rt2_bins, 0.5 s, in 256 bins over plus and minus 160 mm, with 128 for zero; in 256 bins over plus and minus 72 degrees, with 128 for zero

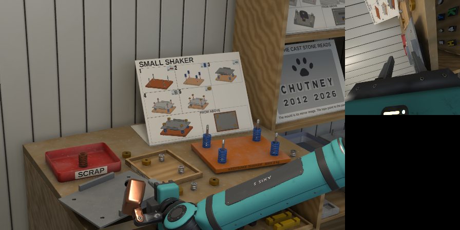R 532 94 94, 90 -40 -16, -15 7 -99, 47. Camera -315 905 762, 65 -67 -36, -71 -71 3

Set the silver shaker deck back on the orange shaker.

0 136 163 95 123 118 129 146
